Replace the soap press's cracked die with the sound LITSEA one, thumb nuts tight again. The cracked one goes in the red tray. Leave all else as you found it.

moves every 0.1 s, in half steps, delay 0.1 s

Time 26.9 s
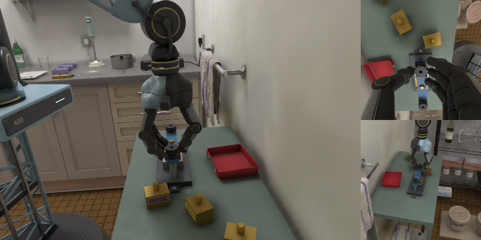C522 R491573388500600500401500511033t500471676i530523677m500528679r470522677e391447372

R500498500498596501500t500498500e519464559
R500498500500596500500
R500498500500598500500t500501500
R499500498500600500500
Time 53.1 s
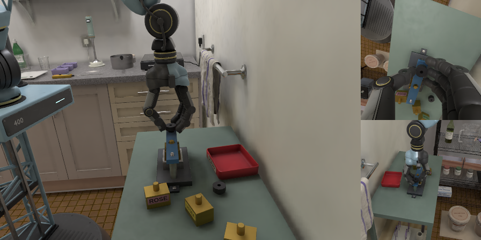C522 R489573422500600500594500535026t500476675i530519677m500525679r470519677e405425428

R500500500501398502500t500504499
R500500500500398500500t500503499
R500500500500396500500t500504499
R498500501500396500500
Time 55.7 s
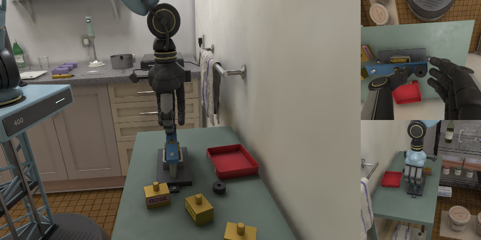C522 R489573422500600500515500599041t500467676i530530678m500531679r470529678e403427417

R500498500498600501500
R500498500498600501500
R500500500500600500500
R500500500500600500500
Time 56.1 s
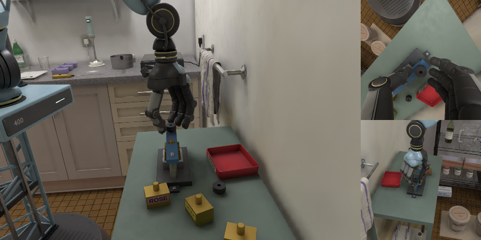C522 R490573423500600500576500565041t500467676i530530678m500531678r470530678e404425425

R500500500500600500500e503496527
R500500500500600500500
R499500498500600500500
R500498500498600501500
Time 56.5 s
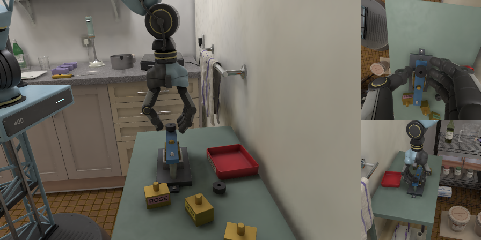C522 R489573422500600500600500501041t500467676i530530678m500531678r470530678e405425430

R501500502498598501500
R501500502500598500500
R499500498500600500500
R498500501500600500500
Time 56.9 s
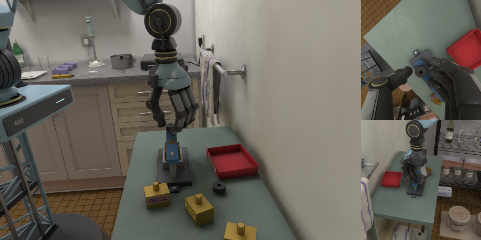C522 R490572423500600500577500436041t500467676i530530678m500531678r470530678e407424437

R498500501498600501500
R500500500498600501500
R500500500500600500500
R500500500499600498500
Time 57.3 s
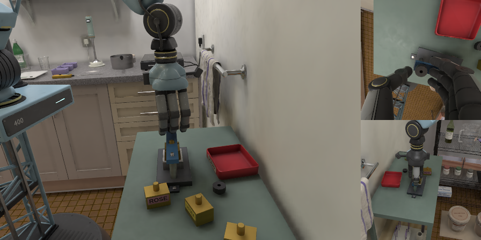C522 R489573423500600500517500402041t500467676i530530678m500531678r470530678e408424444

R500500500497600499500
R500500500498600501500
R500500500500600500500
R500500500500600500500
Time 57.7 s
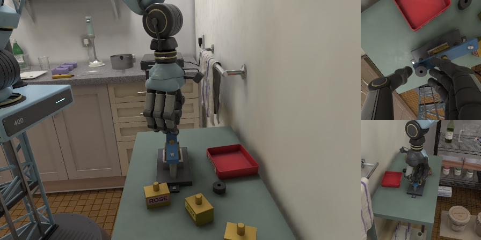C522 R489573423500600500442500418041t500467676i530530678m500531678r470530678e410425452

R500498500500600500500e505504527
R501500502500600500500
R499500498500600500500
R498500501498600501500
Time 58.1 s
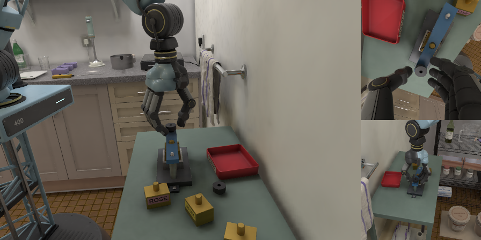C522 R490572423500600501406501467041t500467676i530530678m500531678r470530678e410426456

R500502500498590501500
R500502500500564500500
R499502498500536500500
R500502500500514500500
